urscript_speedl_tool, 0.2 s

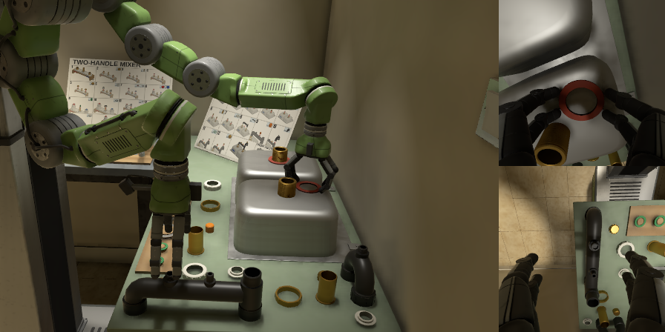R -120 461 692, 0 100 0, -2 0 100, 126, tips 18 -74 147, 18 74 147, -18 74 147, -18 -74 147. L 191 503 1093, 0 100 0, 93 0 -37, 63, tips 18 40 141, 18 -40 141, -18 -40 141, -18 40 141. Base. Camera 637, 2 38 92, 100 -5 0

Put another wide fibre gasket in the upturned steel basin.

speedl(in_tool([0.000, 0.000, 0.000, 0.00, 0.00, 0.00]), a=5) # right
rq_move(0) # right
set_thumb([0.000, 0.000, 0.000]) # right
set_index([0.000, 0.000, 0.000]) # right
set_middle([0.000, 0.000, 0.000]) # right
set_ring([0.000, 0.000, 0.000]) # right
speedl(in_tool([0.000, -0.002, 0.012, 0.00, 0.00, 0.00]), a=5) # left
rq_move(149) # left
set_thumb([0.000, -0.022, 0.003]) # left
set_index([0.000, 0.033, 0.008]) # left
set_middle([0.000, 0.032, 0.007]) # left
set_ring([0.000, -0.035, 0.008]) # left
set_base([0.000, 0.000, 0.00])
